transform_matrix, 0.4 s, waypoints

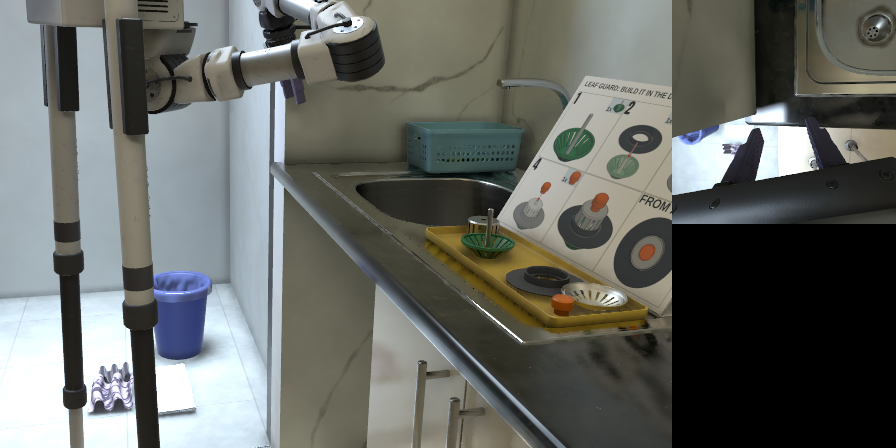R 587 82 1036, 32 5 -95, -15 -98 -10, 50. Base. Camera -304 -1219 1196, 59 76 -28, 79 -61 4
matrix: 0.936 -0.146 0.319 0.587 -0.169 -0.985 0.046 0.082 0.308 -0.097 -0.947 1.036; gripper: 0.050
base: 0.000 0.000 0.000

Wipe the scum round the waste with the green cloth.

matrix: 0.936 -0.146 0.320 0.587 -0.169 -0.985 0.045 0.082 0.308 -0.096 -0.947 1.036
base: 0.028 0.014 -0.168
